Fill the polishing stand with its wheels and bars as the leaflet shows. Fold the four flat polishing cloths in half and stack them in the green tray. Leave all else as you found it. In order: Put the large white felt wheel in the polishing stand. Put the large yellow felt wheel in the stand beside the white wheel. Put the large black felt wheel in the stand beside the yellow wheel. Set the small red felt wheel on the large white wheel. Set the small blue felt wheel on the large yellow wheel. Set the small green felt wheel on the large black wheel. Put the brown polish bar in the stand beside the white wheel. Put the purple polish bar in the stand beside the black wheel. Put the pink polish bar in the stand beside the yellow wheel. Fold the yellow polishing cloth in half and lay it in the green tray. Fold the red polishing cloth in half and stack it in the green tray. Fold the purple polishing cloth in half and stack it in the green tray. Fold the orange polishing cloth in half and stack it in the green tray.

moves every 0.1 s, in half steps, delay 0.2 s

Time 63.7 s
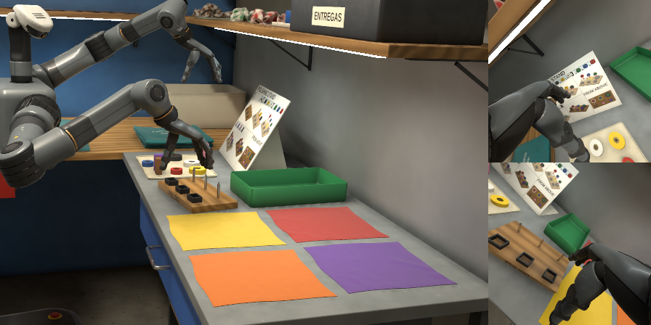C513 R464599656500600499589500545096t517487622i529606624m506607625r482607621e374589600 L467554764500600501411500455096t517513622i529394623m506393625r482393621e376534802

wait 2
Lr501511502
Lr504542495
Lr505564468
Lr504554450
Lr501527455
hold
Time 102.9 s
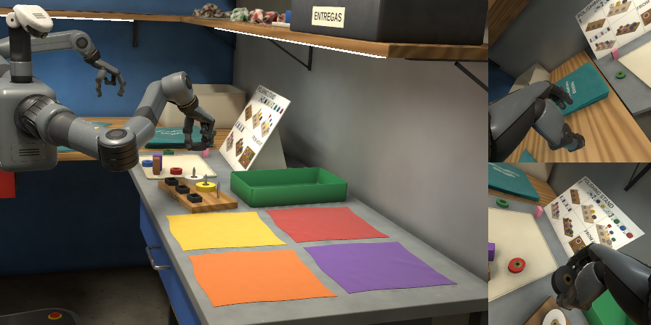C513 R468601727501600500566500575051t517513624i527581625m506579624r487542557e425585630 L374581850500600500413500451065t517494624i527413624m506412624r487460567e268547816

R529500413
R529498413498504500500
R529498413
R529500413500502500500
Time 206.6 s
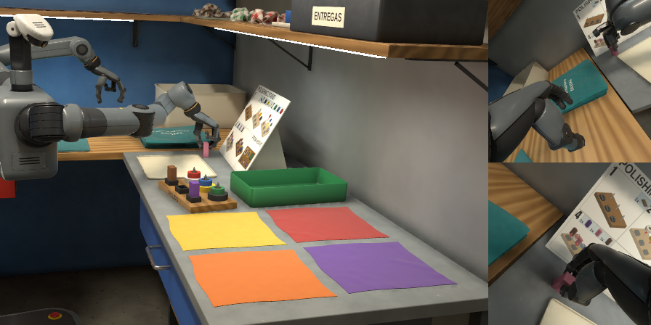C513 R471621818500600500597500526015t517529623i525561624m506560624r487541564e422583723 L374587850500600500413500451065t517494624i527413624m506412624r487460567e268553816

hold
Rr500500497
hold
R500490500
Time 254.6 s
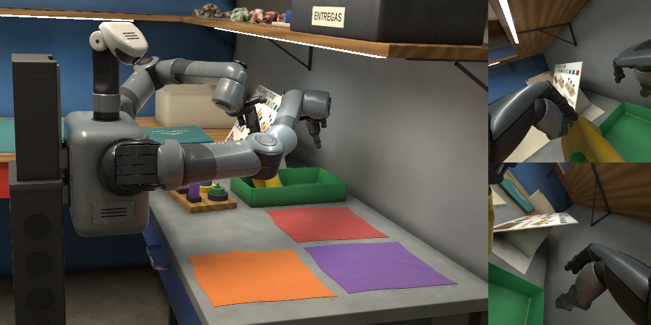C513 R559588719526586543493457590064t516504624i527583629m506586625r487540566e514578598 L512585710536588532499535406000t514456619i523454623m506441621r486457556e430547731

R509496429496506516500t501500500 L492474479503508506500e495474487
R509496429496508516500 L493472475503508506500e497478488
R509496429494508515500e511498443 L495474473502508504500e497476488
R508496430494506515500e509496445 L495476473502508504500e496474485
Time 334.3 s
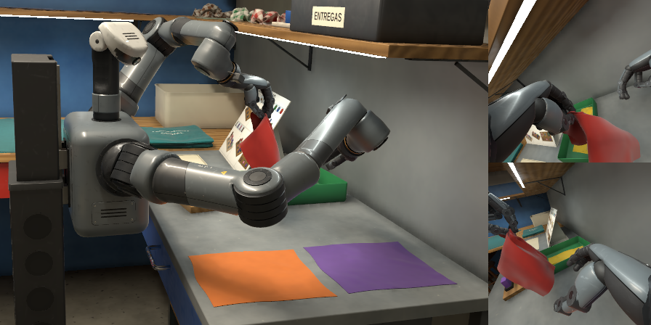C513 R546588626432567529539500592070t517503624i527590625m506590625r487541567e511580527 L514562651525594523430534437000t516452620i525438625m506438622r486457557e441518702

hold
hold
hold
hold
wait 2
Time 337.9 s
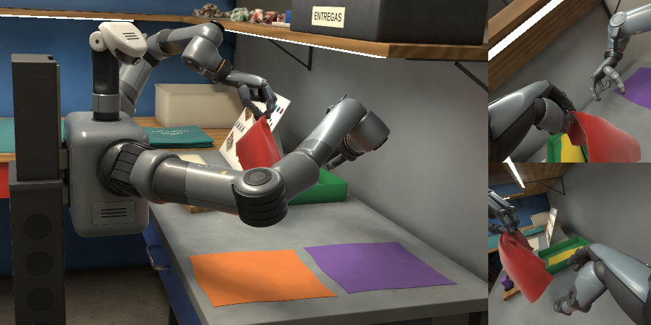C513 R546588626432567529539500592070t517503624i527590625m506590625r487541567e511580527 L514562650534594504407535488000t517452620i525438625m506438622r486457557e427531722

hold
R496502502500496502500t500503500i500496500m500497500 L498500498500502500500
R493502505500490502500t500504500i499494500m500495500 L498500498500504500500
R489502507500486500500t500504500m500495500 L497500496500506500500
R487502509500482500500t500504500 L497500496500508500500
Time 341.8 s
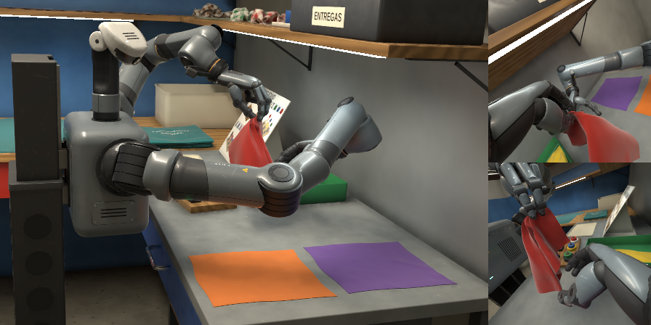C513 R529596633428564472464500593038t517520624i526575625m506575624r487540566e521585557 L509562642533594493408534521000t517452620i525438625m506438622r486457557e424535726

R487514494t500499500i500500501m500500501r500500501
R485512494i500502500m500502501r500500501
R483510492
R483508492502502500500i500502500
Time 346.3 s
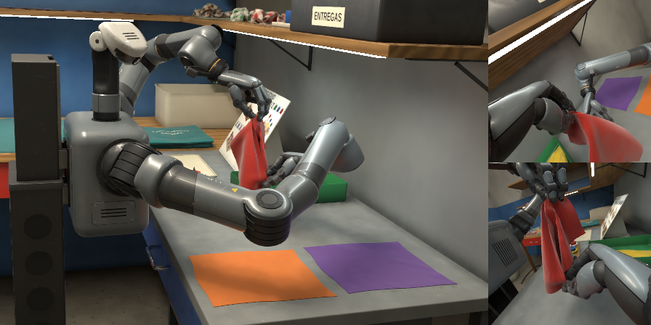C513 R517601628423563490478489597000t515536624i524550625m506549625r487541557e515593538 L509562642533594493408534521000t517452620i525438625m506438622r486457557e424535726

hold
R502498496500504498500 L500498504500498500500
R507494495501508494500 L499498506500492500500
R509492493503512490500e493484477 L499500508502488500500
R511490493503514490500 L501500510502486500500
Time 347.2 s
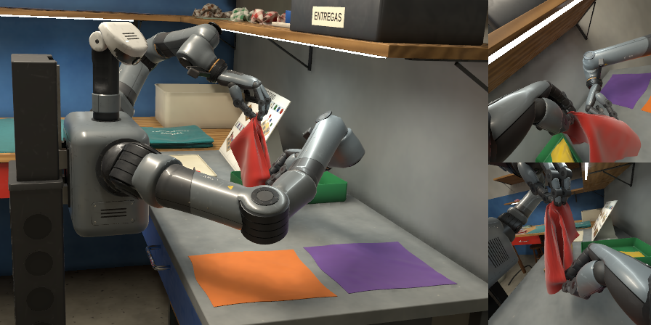C513 R520599627427568498486488598000t515536624i524549625m506548625r486543556e513590532 L509562644533594497407533513000t517452620i525438625m506438622r486457557e424534725

R516488498502518486500 L502504514502482500500
R516488498502516486500 L502506514502482500500
R516488500502514486500 L502506516502482502500
R516488502502514486500 L500506516502484502500
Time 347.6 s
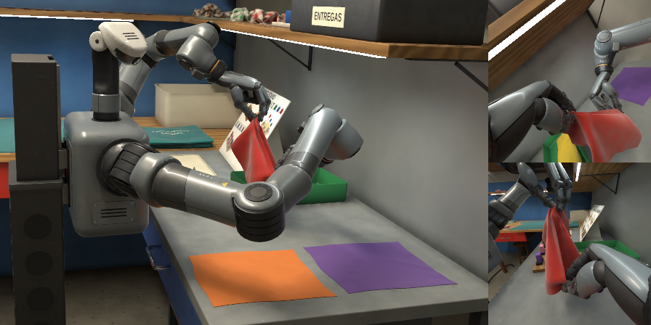C513 R524597626435576508498488599000t515536624i524549625m506548624r486543556e510587527 L509563647532595502405532500000t517452620i525438625m506438622r486457557e425532724

R516488502502514486500 L500508516502484502500e501488492
R516488504500514486500 L502510514500482502500
R517488506500514486500 L502508514500482500500
R517488506500514486500 L502510514500482500500
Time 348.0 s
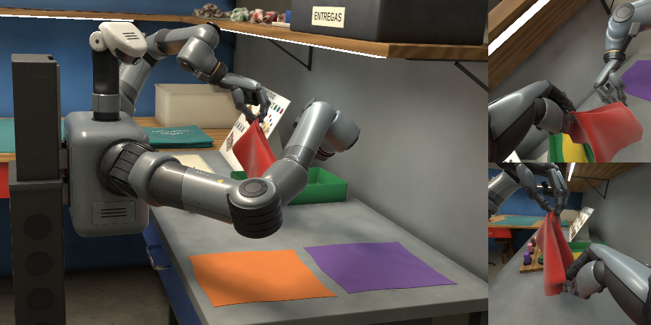C513 R528595627446583516508486599000t515536624i524549625m506548624r486543556e508584523 L509565652530595508406530487000t516452620i525438625m506438622r486457557e426530722

R517488506500512486500 L504510515500482502500
R517488508500512486500 L504510515500482502500
R517488510500512484500 L504510515500482502500
R517488512500510484500 L504512517500484502500
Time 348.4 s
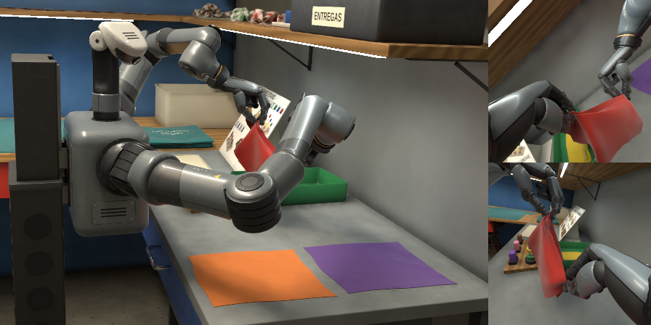C513 R532592628457588521516485598000t514536624i524549625m506548624r486543556e507581522 L510567655528595511408530474000t516452620i525438625m506438622r486457557e428529720

R518486514500510484500 L504514519498484500500
R520488518500512484500 L504516521498482500500
R520488520500512482500 L504516521498482500500
R519488522502512482500 L506516521496484500500
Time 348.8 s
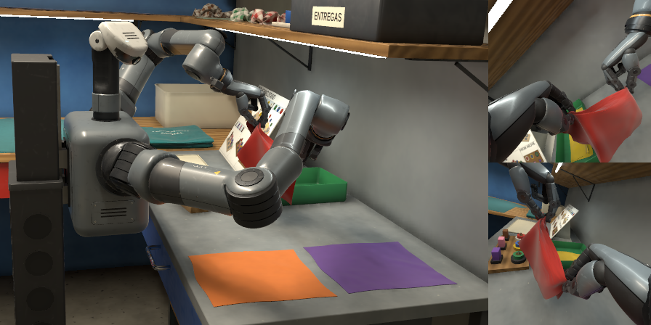C513 R537590631469592523522483596000t514536624i524549625m506548624r486543556e508578522 L511570658525596514412529462000t516452620i525438625m506438622r486457557e430528719

R521488527502512482500 L505518523494484499500
R521488529500512482500 L507520525494484499500
R519490530500512482500 L507520525496484500500
R518490534500512482500e512488520 L505518525496482498500
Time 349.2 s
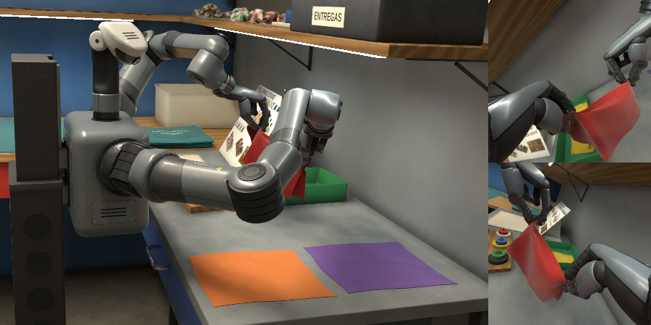C513 R542587636484595526528479594000t514536624i524549625m506548624r486543556e509577524 L512574663524596514418528450000t516452620i525438625m506438622r486457557e431529719

R518490534500512482500e512490520 L505518523494482497500
R518492536500510482500e515494526 L507518525494484497500
R518494538500510482500e515498526 L507518525495484495500
R517494540500510484500e515496528 L505516525495484495500
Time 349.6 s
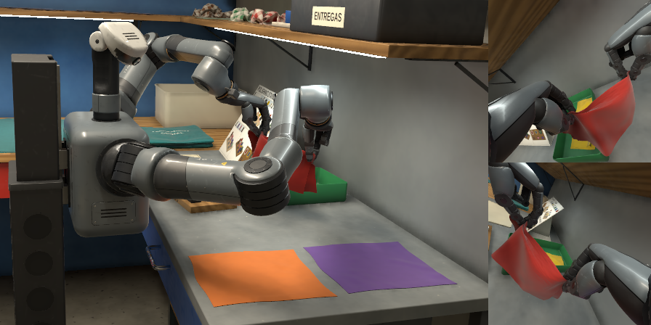C513 R547585643499596527533475591000t514536624i524549625m506548624r486543556e511574528 L513578669523596514425527439000t516452620i525438625m506438622r486457557e432530720

R515496540500508484500 L505514525494486497500e496504503
R513496540500508486500 L505512525496486498500
R513498540502508486500 L503510523497486496500
R511502542501506488500 L503510523497484496500
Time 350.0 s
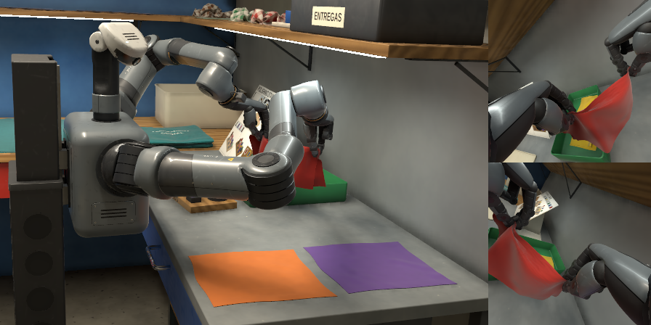C513 R551584652513596526536471589000t514536624i524549625m506548624r486543556e515573535 L514582674524596512434526430000t516452620i525438625m506438622r486457557e432532721

R511504542499504490500 L503506523497484496500
R511504542499502490500 L501504522497486496500
R509504543499502490500 L501502522497486496500
R507504543499500490500 L501502522497486496500
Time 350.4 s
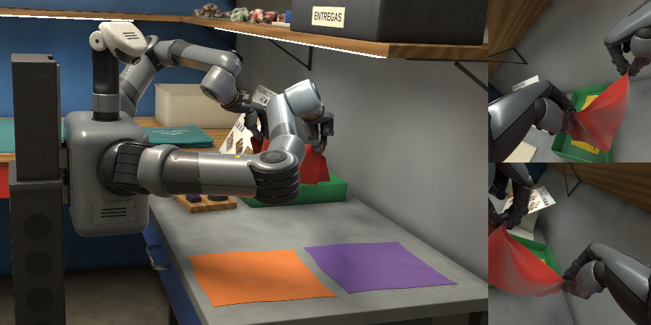C513 R554584661522594526537468587000t514536624i524549625m506548624r486543556e518574543 L515584679526596513443526422000t516452620i525438625m506438622r486457557e432532722

R507504545499498492500 L501504522498486496500
R506502547499498492500 L499504524498488496500
R506504547499496492500 L499504524499488494500
R506504549501494490500 L499504524499486494500
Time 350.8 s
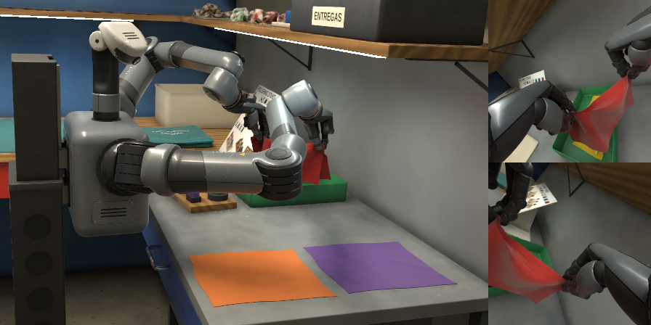C513 R555585670528593525535466587000t514536624i524549625m506548624r486543556e520575552 L516584684528595513451526417000t516452620i525438625m506438622r486457557e432533723

R504504551501494492500 L499504524498486496500
R504504551501494492500 L501504526498486496500
R504502553501492492500 L499504526499488494500
R502504555501490492500 L499502526499488494500
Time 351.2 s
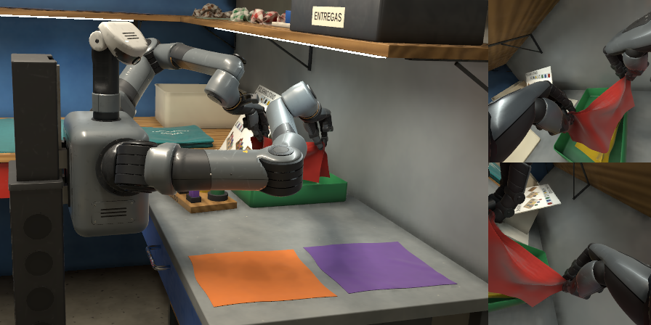C513 R557586682533591526529464589000t514536624i524549624m506548624r486543556e522575562 L515585690530594515462526411000t516452620i525439625m506438622r486457557e431534724

R500504554501488494500 L499502526499488494500
R502504555501488494500 L499504528499488494500
R502504555501486494500 L499504528499488494500
R499504556501486494500 L499504528501488494500
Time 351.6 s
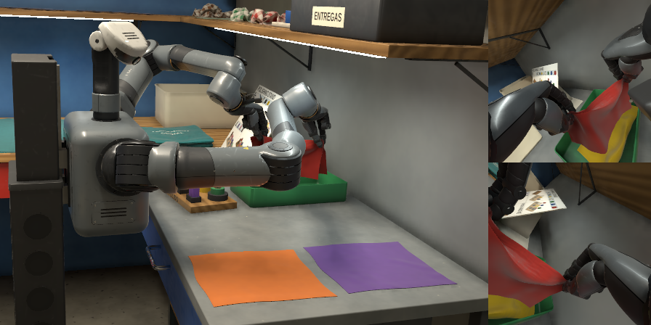C513 R558586694536589528521463591000t514536624i524549624m506548624r486543556e521576572 L515586695533593517472527408000t516452620i525439625m506438622r486457557e429536725

R497502558503486494500e490488549 L501502528501488494500
R495502558503484494500e488488551 L501502528501488494500
R495502560502482496500 L499504528501488494500
R493504560502482496500 L499504528501490494500
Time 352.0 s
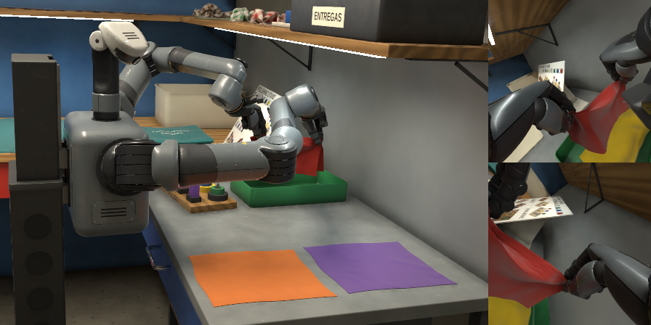C513 R558587706536588532510462592000t514536624i524549624m506548624r486543556e519574583 L515587702536591520481528406000t516452620i525439625m506438622r486457557e428537727

R493502556502482496500 L499504528501490494500
R494502548500484498500 L499502524500490496500
R496500538500486498500 L500500518500494496500
R495500528500490498500 L500500514500496496500
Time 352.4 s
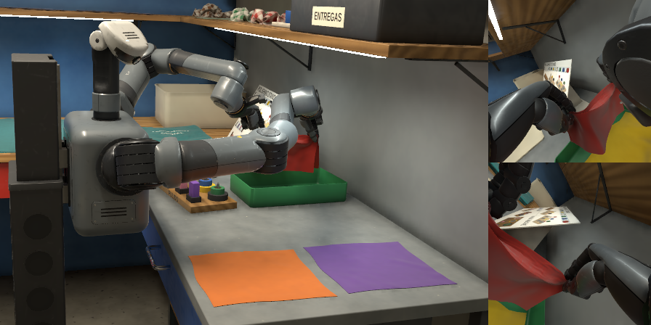C513 R556588719533586538496461592000t514536624i524549624m506548624r486543556e515573595 L515588708538590523490529405000t516452620i525439625m506438622r486457557e426538728

R496500514
R500500504
L500500498
hold
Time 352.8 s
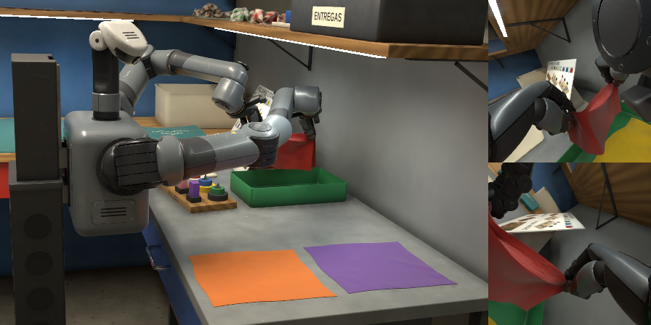C513 R555588726531586540489461592000t514536624i524549624m506548624r486543556e511572603 L515588712539589525494529404000t516452620i525439625m506438622r486457557e425539728

hold
hold
hold
hold
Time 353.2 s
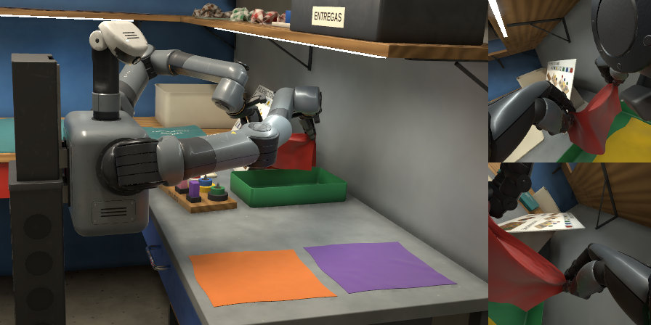C513 R555588726531586540489461591000t514536624i524549624m506548624r486543556e511572604 L515588711539589525494529405000t516452620i525439625m506438622r486457557e426539728

hold
hold
hold
R502504500500498500500 L498506500
R502510500 L496514502
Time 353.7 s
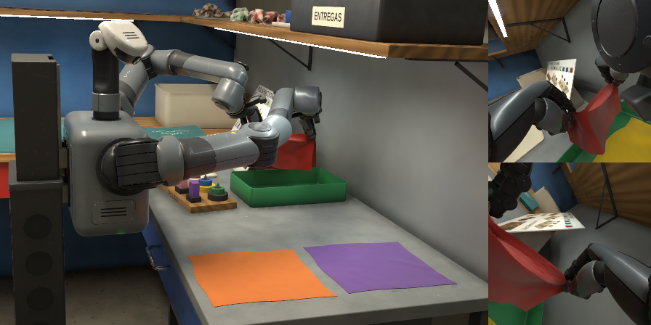C513 R555588726531586540489461591000t514536624i524549624m506548624r486543556e511572604 L515588711539589525494529405000t516452620i525439625m506438622r486457557e426539728

R502514502498500500500 L498520504498500502500
R503516506 L497524506
R501516506498500500500 L497524506498502500500e496502500
R499516508496500500500 L497524506498502500500
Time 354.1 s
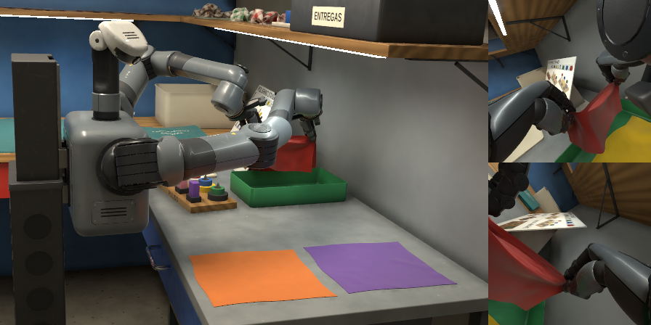C513 R556590726531586540489462592000t514536624i524549624m506548624r486543556e510573604 L515591712539589524494529404000t516452620i525439625m506438622r486457557e426540729

R499516508 L497524508498500500500
R499516510498500500500 L497526510498500500500
R499520510498500500500 L497526512498500500500
R497518510496500500500 L497524512498500500500
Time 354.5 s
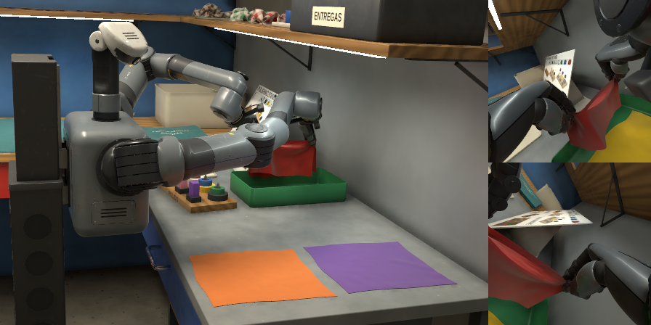C513 R556593727531587538488464592000t514536624i524549624m506548624r486543556e508573607 L514596713539589523493527404000t516452620i525439625m506438622r486457557e425541729

R497516510 L497520508498500500500
R497514506498500500500 L500516504498500500500
R500512498498500500500 L500512498498500500500
R505512489496500500500 L503510490498500502500
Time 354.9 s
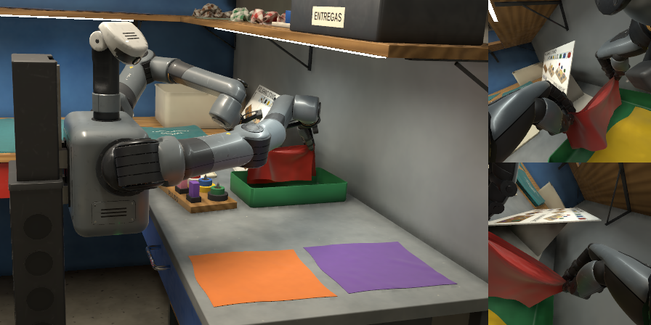C513 R556598730532588536488466593000t514536624i524549624m506548624r486543556e506574611 L514601715539590521493526404000t516452620i525439625m506438622r486457557e424543731

R506510481 L506510481498500502500
R507508477498500500500 L507508477498500500500
R507508475498500500500 L507508477498500500500
R505510478496500500500e515500476 L505508476498500500500
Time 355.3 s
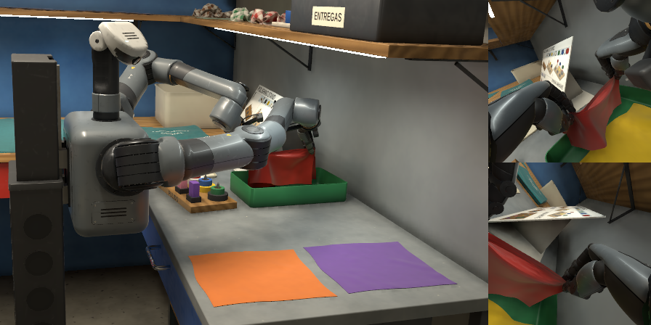C513 R556600728532588535488468594000t514536624i524549624m506548624r486543556e507575609 L514604714538590520493524403000t516452620i525439625m506438622r486457557e426543730

R507510479496500500500e513498477 L505506478498500500500
R506508481 L504506480498500500500
R506508481498500500500 L506506481498500500500
R507506479496500500500 L506506481498500500500
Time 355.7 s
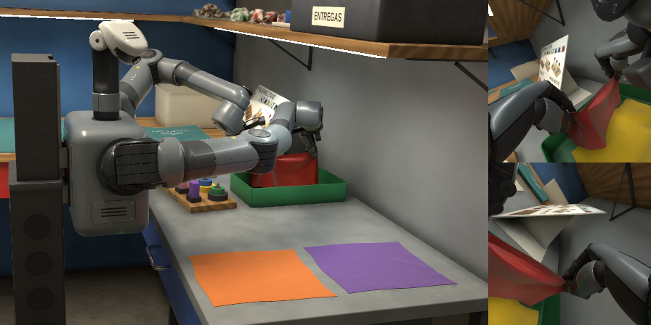C513 R558602723532589533488470595000t514536624i524549624m506548624r486543556e511576604 L516606709539590519493523403000t516452620i525439625m506438622r486457557e431542729

R505508478496500500500 L504508480498500502500
R506508481 L504508480496500502500
R506508483498500500500 L504508480e517494492
R506510481496500500500 L506508481
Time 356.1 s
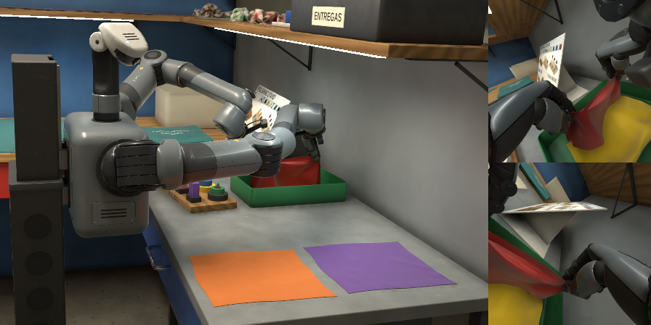C513 R559604718532589531488472595000t514536624i524549624m506548624r486543556e513577599 L517607704538591517493522403000t516452620i525439625m506438622r486457557e435543727

R504512482 L506508481498500500500
R506512481496500500500 L504510480
R506512483 L504510482498500500500
R504514482 L504510482
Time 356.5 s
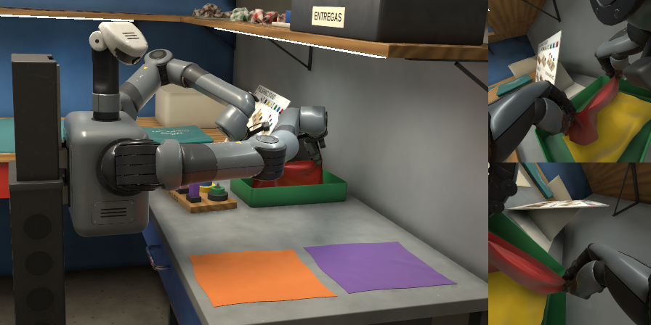C513 R560606714533590529488474596000t514536624i524549624m506548624r486543556e515578596 L518609700538591516493520402000t516452620i525439625m506438622r486457557e439542726

R504514480498500500500 L504510482498500500500
R506514483496500500500 L504512482
R506514485 L504512484498500500500
R506514485496500500500 L504512484496500500500
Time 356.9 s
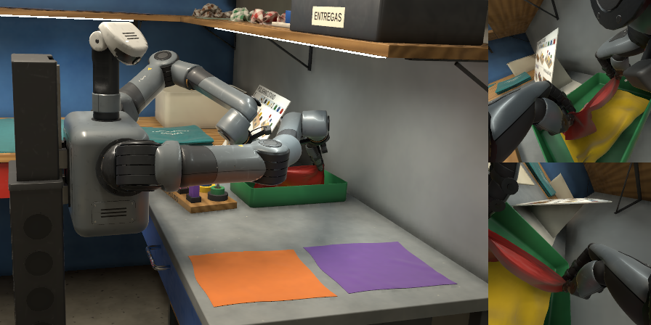C513 R561609710533590527488475596000t514536624i524549624m506548624r486543556e517579592 L519612696538591515493519402000t516452620i525439625m506438622r486457557e443543724

R504516484 L504512484
R504516484498500500500 L504514484
R504516484496500500500 L504514484498502500500
R504518484 L504514486
